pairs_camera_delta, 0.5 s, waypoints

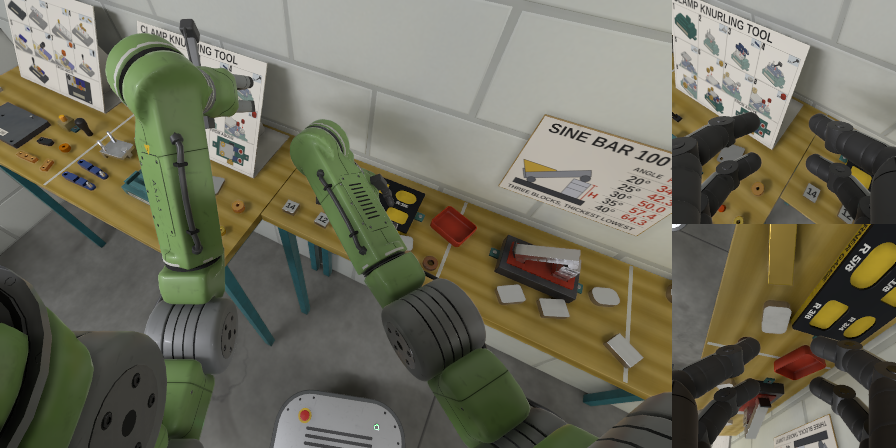R 102 -18 719, 51 40 76, -2 -88 47, 38, tips 19 -25 146, 18 28 146, -18 29 146, -18 -28 146. L -198 -224 587, -5 -31 95, 100 -6 3, 37, tips 18 26 147, 18 -27 146, -18 -26 147, -18 27 147. Base. Camera 725, 0 -54 -84

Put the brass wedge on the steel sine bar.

R: position x=-11 y=+4 z=+10 rotation rx=-0.1 ry=-29.5 rz=+21.4 grip=-1 thumb thumb_x=+0 thumb_y=-1 thumb_z=+0 index index_x=+0 index_y=-1 index_z=+0 middle middle_x=+0 middle_y=-1 middle_z=+0 ring ring_x=+0 ring_y=+1 ring_z=+0 | L: position x=+1 y=+0 z=+0 grip=-1 thumb thumb_x=+0 thumb_y=+0 thumb_z=+0 index index_x=+0 index_y=+0 index_z=+0 middle middle_x=+0 middle_y=+0 middle_z=+0 ring ring_x=+0 ring_y=+0 ring_z=+0 | base forward=+0 left=+0 turn_left=+0.0
